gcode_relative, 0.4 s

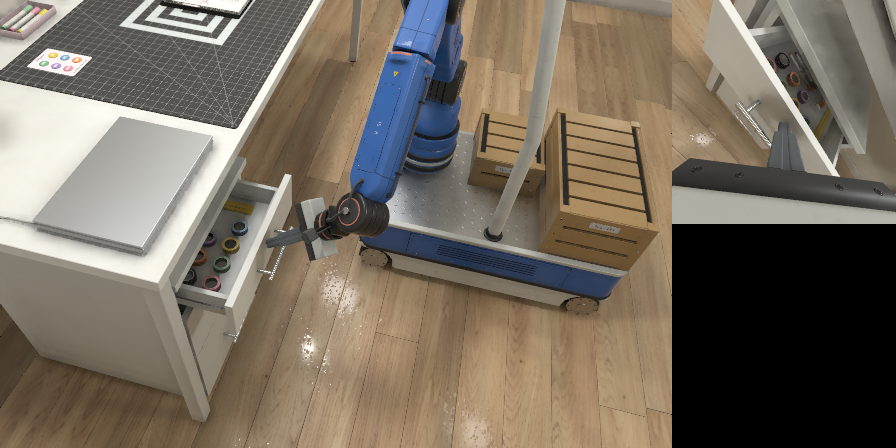R 568 661 240, 75 -6 -66, 47 -65 59, 0. Camera 275 1417 1247, 12 -64 -76, -97 -25 5

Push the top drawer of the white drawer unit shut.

G91 G1 X67.6 Y-2.3 Z-2.4 A-9.9 B-8.3 C9.4 S0.0
